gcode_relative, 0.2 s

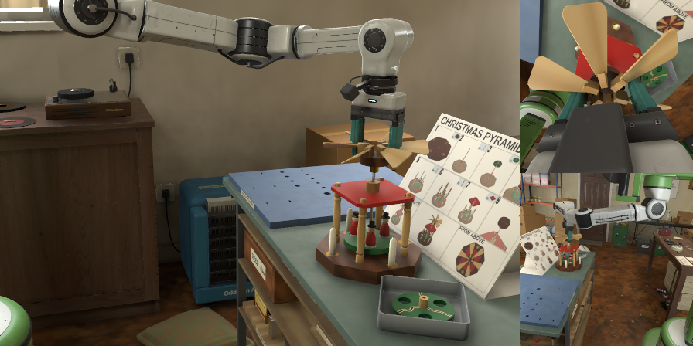R 915 -27 241, 0 0 -100, 81 -58 0, 72. Base. Camera 752 -1243 571, -5 95 -30, 100 6 1

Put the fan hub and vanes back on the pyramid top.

G91 G1 X0.6 Y0.6 Z-0.3 A0.4 B0.4 C0.0 S93.9
